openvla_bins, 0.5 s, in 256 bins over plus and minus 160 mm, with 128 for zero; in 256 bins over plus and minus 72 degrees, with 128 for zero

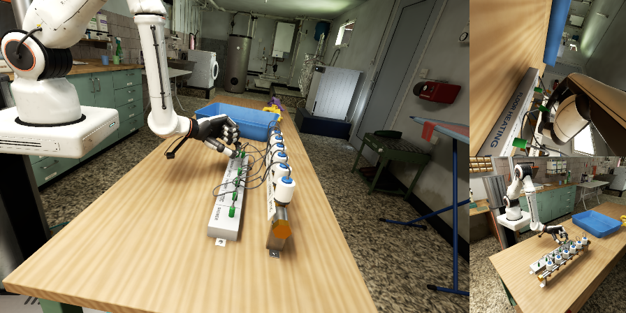R 23 -19 834, 85 52 9, 21 -49 85, 0, tips 27 50 155, 26 78 157, 10 64 88, -15 62 79, -31 60 71. Base. Camera 421, 12 -90 -42

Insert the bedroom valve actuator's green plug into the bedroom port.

142 142 130 113 127 126 0 127 130 127 128 126 127 128 128 129 128 128 128 128 128 128 128 128 128
